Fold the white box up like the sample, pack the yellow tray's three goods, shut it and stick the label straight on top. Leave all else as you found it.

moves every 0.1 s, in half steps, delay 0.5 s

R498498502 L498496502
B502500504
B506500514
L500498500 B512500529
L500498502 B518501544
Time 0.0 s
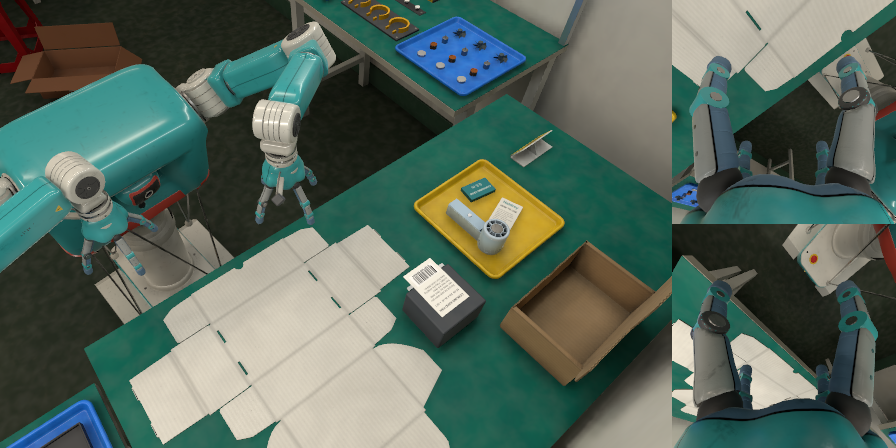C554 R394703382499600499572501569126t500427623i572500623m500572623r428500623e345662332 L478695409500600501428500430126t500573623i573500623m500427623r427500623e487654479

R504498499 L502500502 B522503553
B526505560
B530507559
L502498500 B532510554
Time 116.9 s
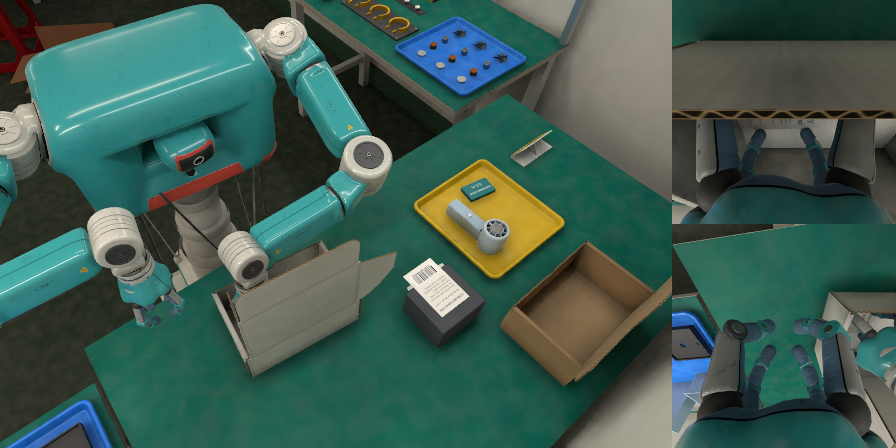C554 R422699348503600495597496477031t500478623i522500623m500522623r478500623e355656324 L466729357505600492524507597075t500546623i543500623m500457623r459500623e516670410

Li506500500
hold
hold
Li504500501
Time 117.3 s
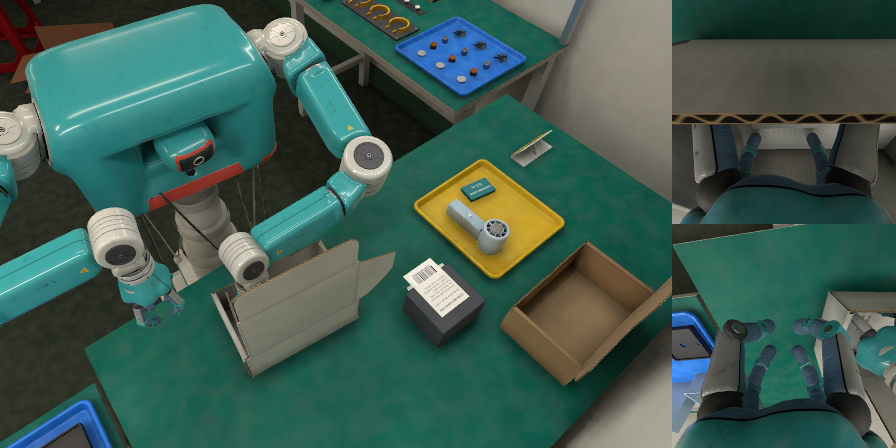C554 R422699348503600495597496477031t500478623i522500623m500522623r478500623e355656324 L466730357505600492524507597090t500552623i549500623m500449623r449500623e516670410

L498492502
L501464506i502500501
L504432512500500500500i499500500
R498496502 L507410519i497500500e523450502
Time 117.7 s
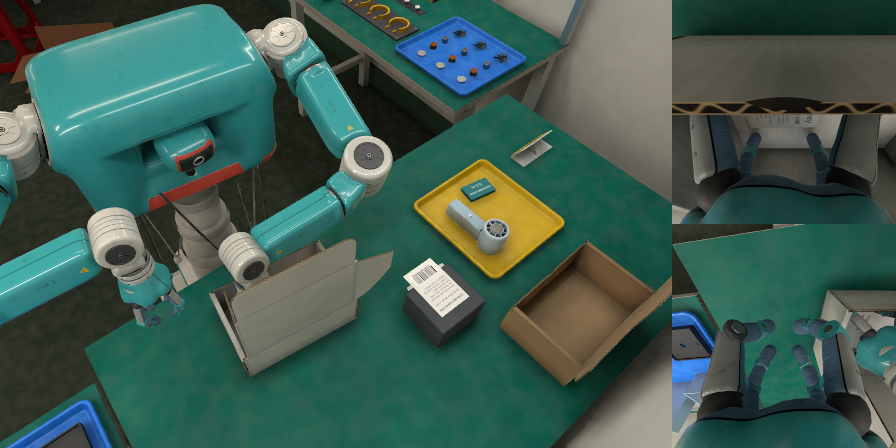C554 R422699348503600495597496477031t500478623i522500623m500522623r478500623e355656324 L466730357505600492524507597090t500551623i552500623m500449623r449500623e516670410

L507402531498500498500i496500500e525444504
L498404553486500490500
L498420573475500486500
L523442583480500489500
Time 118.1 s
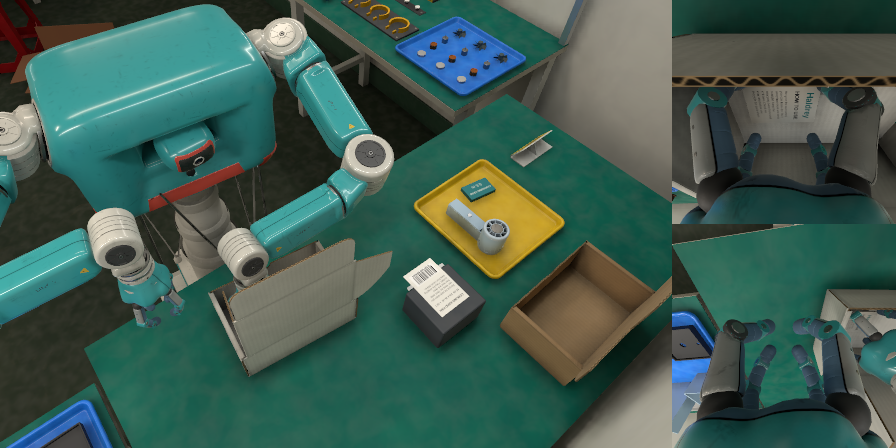C554 R422699348503600495597496477031t500478623i522500623m500522623r478500623e355656324 L466723358505600492524507597090t500551623i555500624m500449623r449500623e518667410

L556468584491500493500
L584488580500500498500
L597498576504500501500
L605502572507500503500
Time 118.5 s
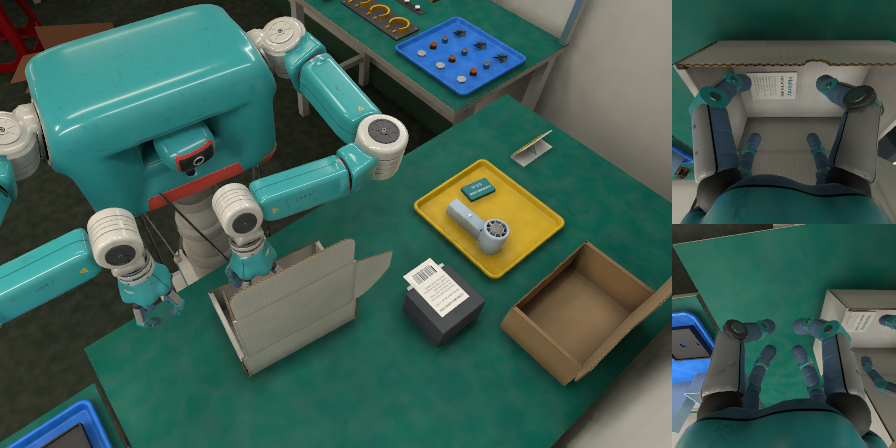C554 R422699348503600495597496477031t500478623i522500623m500522623r478500623e355656324 L467704368510598482525515596090t500551623i552500624m500449623r449500623e524656412

L604502570507500503500
L606500568507500503500
L608500566507500503500
L609500563507500505500
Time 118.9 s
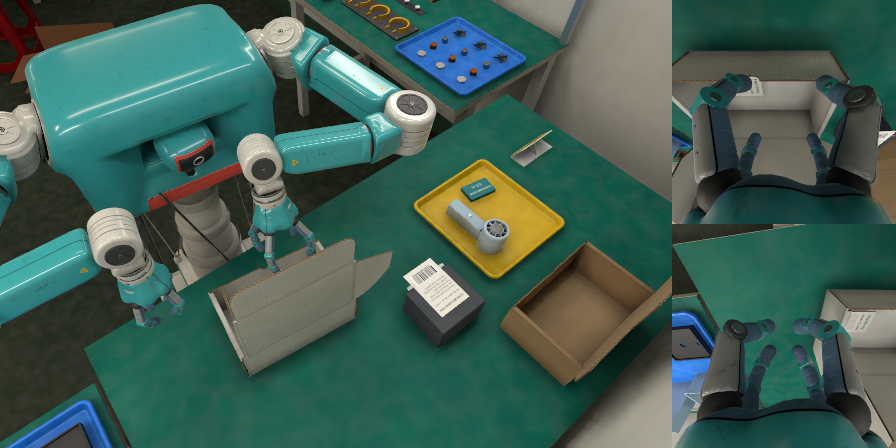C554 R422699348503600495597496477031t500478623i522500623m500522623r478500623e355656324 L483700386513597479526518595090t500551623i551500624m500449623r449500623e540654429

L611500561507500505500e512456638
L611500559507500503500
L611500559507500503500t500501500i501500500m500499500r499500500
L613498559507500503500
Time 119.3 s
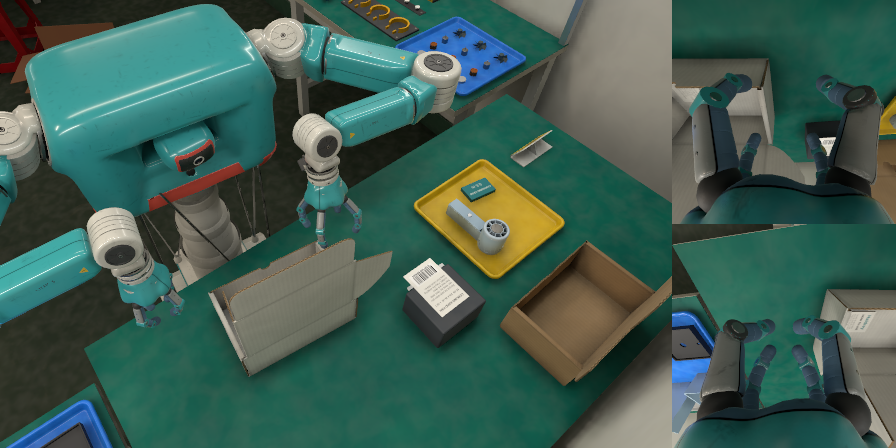C554 R422699348503600495597496477031t500478623i522500623m500522623r478500623e355656324 L506701400510598483525514596090t500551623i551500624m500449623r449500623e553651458

L613498559507500503500
L611498559507502503500
L613500559507502503500
L613500559507502503500
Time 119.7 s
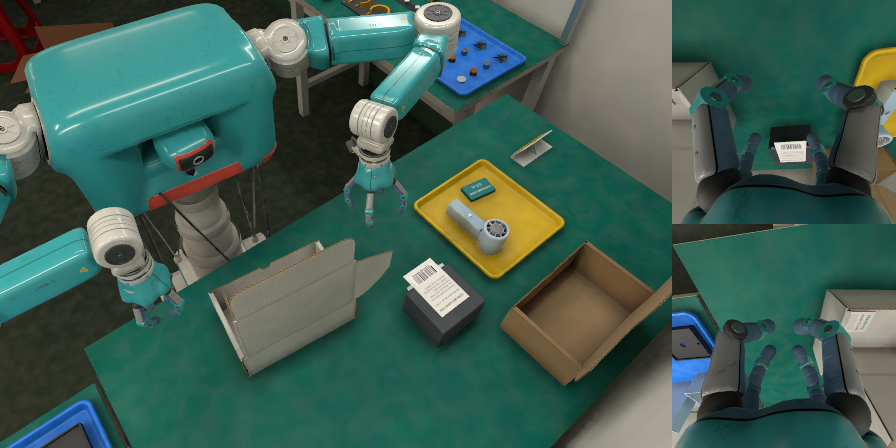C554 R422699348503600495597496477031t500478623i522500623m500522623r478500623e355656324 L530701413507599488525510596090t500551623i551500624m500449623r449500623e554641486

L611500559507500503500
L611500561507500503500
L611500559507502503500
L608502558506502501500
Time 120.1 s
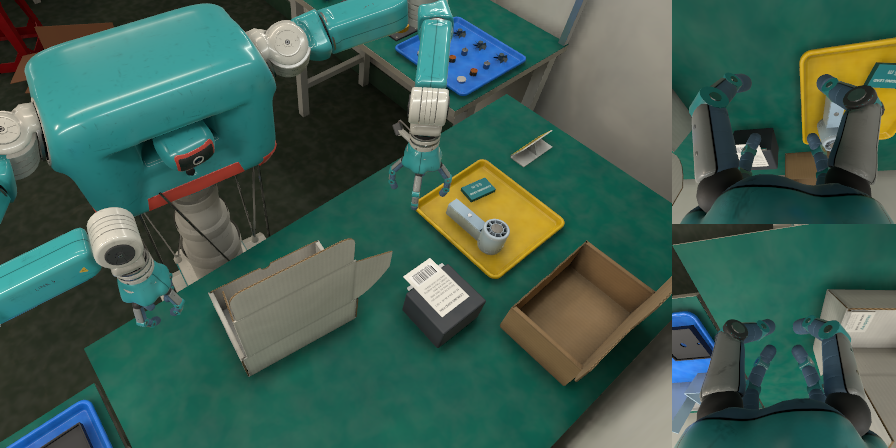C554 R422699348503600495597496477031t500478623i522500623m500522623r478500623e355656324 L554701426504600493525506597091t500552623i552500624m500448623r448500623e549634501

L597512551506500501500
L564536534504500501500
L529552516
L507536505
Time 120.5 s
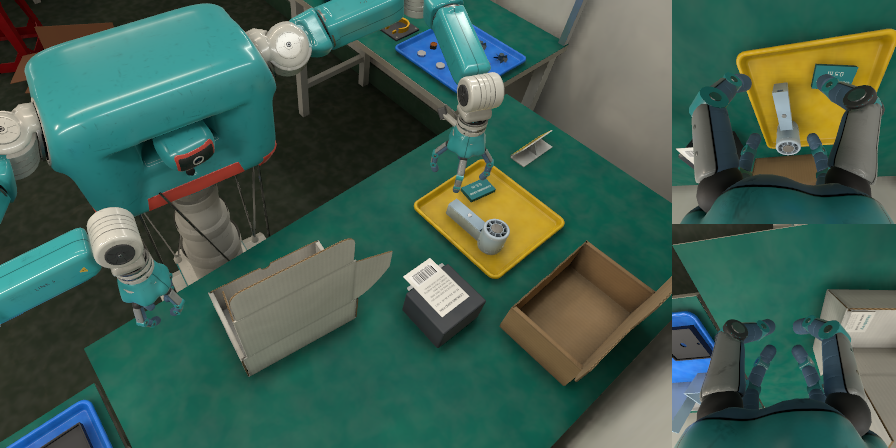C554 R422699348503600495597496477031t500478623i522500623m500522623r478500623e355656324 L578702439501600497526503597091t500552623i552500624m500448623r448500623e547633504

hold
hold
hold
hold
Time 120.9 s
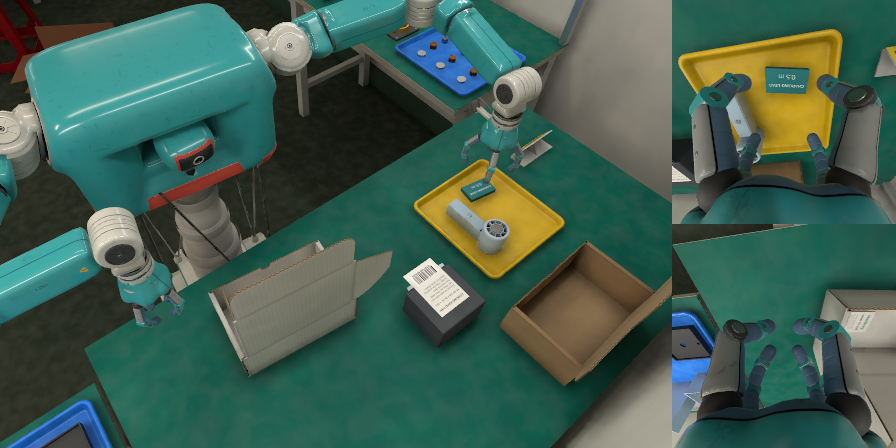C554 R422699348503600495597496477031t500478623i522500623m500522623r478500623e355656324 L593709447499600500526500597091t500552623i552500624m500448623r448500623e549638501

L500500500
L498516500500502500500
L496538501500504500500e503508493
L496558501500504500500
L496568499500504500500
L496566501
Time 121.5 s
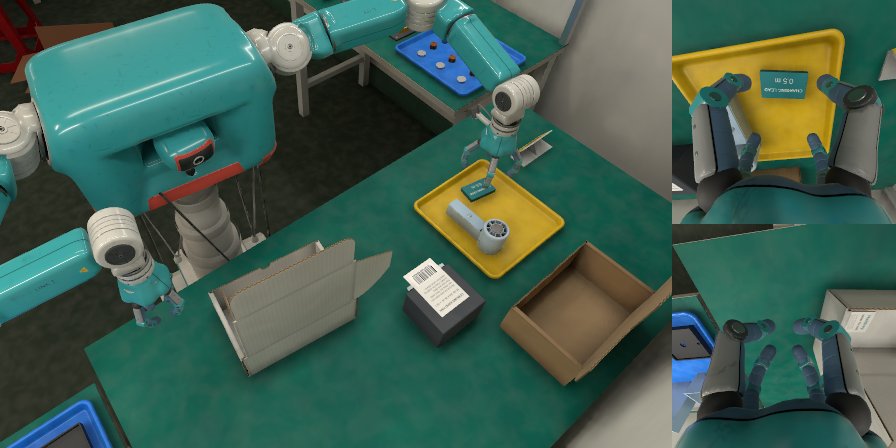C554 R422699348503600495597496477031t500478623i522500623m500522623r478500623e355656324 L593710447500600500526500597091t500552623i552500624m500448623r448500623e549638501

L498552502
L500534502
L500522502
hold
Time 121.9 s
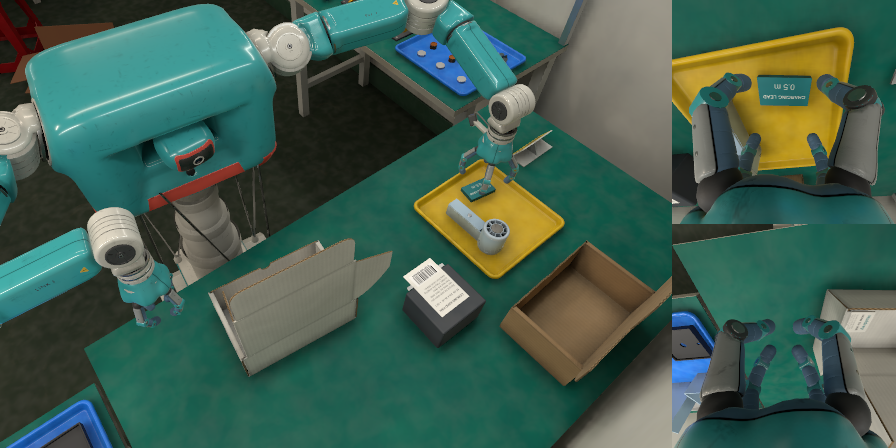C554 R422699348503600495597496477031t500478623i522500623m500522623r478500623e355656324 L592720447500600500528500596091t500552623i552500624m500448623r448500623e551642499

L498510500t500495500i496500500m500504500r504500500
Lt500488500i488500500m500512500r512500500
Lr513500500
Lt500492500i487500500m500512500r513500500
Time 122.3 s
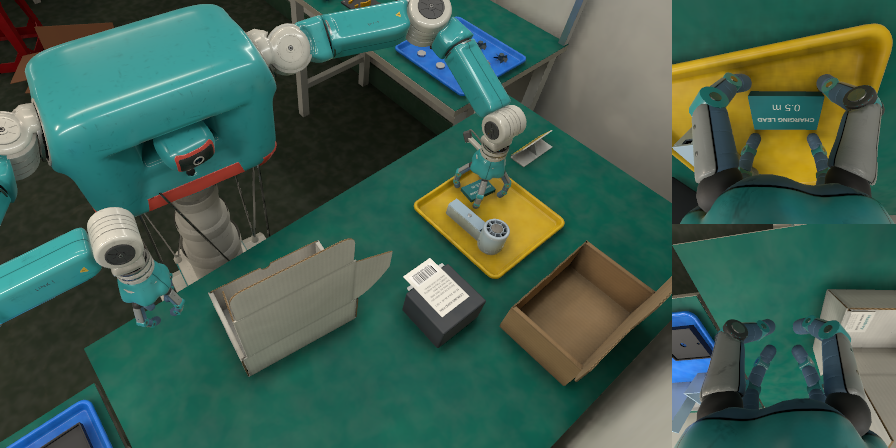C554 R422699348503600495597496477031t500478623i522500623m500522623r478500623e355656324 L592730447500600500529500596091t500552623i552500623m500448623r449500623e551646497

Lt500489500i488500500m500512500r512500500
Lt500489500i488500500m500512500r512500500
L499510504t500501500i488500500m500511500r499500500
Lt500498499i498500500m500502500r504500500
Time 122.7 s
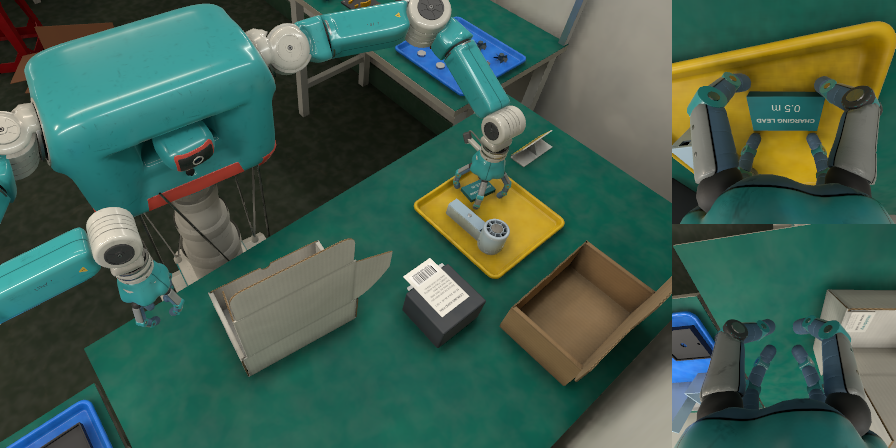C554 R422699348503600495597496477031t500478623i522500623m500522623r478500623e355656324 L592730446500600500529500596080t500545623i550500623m500452623r452500623e551647497

Lt500494498i494500499m500507498r509500498
Lt500489498i489500498m500512497r515500497
Li488500498m500513497r516500497
Lt500490498
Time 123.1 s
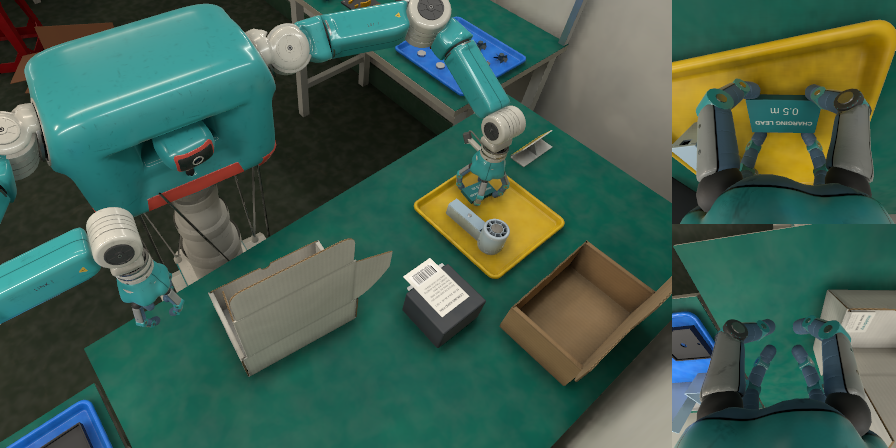C554 R422699348503600495597496477031t500478623i522500623m500522623r478500623e355656324 L592730446500600500529500596063t500538624i540500623m500462623r460500623e551646497

Lm499512498r514500498
Lm499512498
Lm499512498
L499508504
L499498504
L499484504
L498452502500500500500
L498420498i489501498m499512498r514501497
L491402497i489501498m499511498r514501497
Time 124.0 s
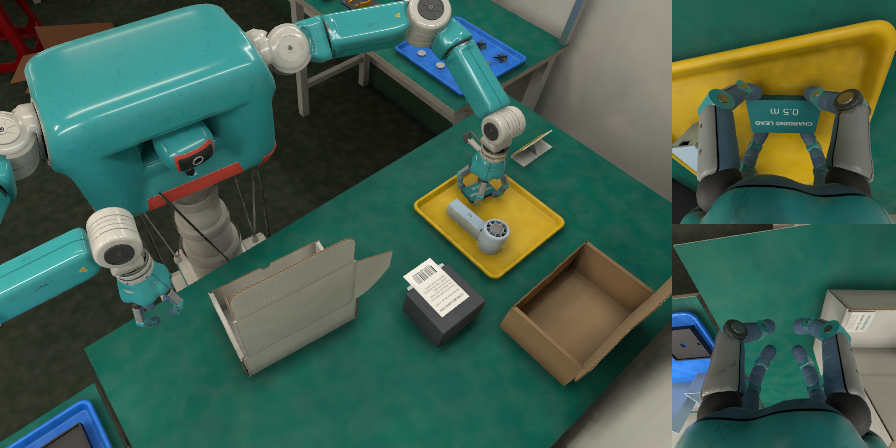C554 R422699348503600495597496477031t500478623i522500623m500522623r478500623e355656324 L592730446500600500529500596061t500537623i539500622m500463623r462500623e551647497

L481400493498500500500i489501498m499512498r514501497
L454422479i489501498m498512497r514501497
L425452463496500499500i489501498m498512497r514501497
L405474452495498497500i489501498m498512497r514501497
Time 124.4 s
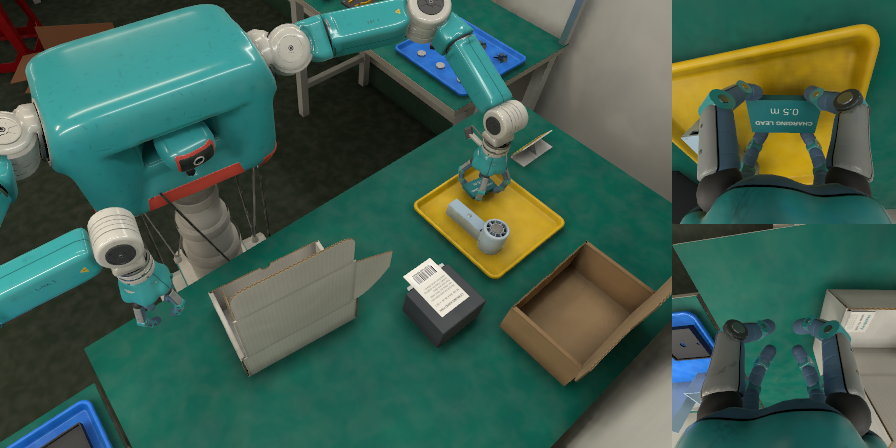C554 R422699348503600495597496477031t500478623i522500623m500522623r478500623e355656324 L592721447500600500529500596061t500537623i539500623m500463623r462500623e550642499

L394484448493498497500i489502498m498511498r514502497
L390488445493498497500i489502498m498511498r514502497
L390490445493498497500i489502498m498511498r514502497
L390490445493498497500i489502498m498512497r514502497
